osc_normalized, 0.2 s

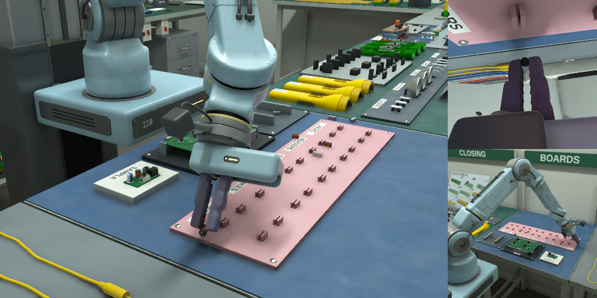R 559 -374 32, 13 -61 -78, 98 20 0, 7. Base. Camera 839 -766 319, -50 78 -38, 84 54 0

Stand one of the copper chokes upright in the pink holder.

[0.001, 0.064, 0.016, 0.185, 0.039, 0.000, 1.00, 0.000, 0.000, 0.000]
